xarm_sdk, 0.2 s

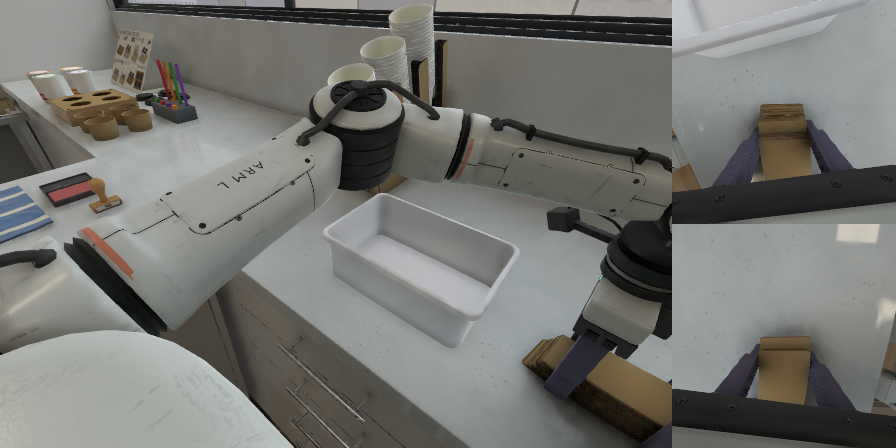R 512 -92 13, 0 0 -100, -100 3 0, 65. L 513 7 12, 0 0 -100, 100 -3 0, 65. Base. Head 45 36. Camera 132 62 413, 57 57 -58, 71 -71 0
right.set_servo_cartesian([512.0, -91.8, 13.4, 179.9, 0.2, -91.4])
right.set_gripper_position(434)
left.set_servo_cartesian([512.7, 6.7, 12.0, 180.0, 0.0, 88.3])
left.set_gripper_position(431)
base.move(0.0, 0.0, 0.0)
head.move(45.0, 35.7)

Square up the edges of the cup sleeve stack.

right.set_servo_cartesian([511.8, -91.6, 13.0, 180.1, 0.0, -91.4])
right.set_gripper_position(398)
left.set_servo_cartesian([512.9, 6.7, 12.0, 180.0, 0.0, 88.4])
left.set_gripper_position(397)
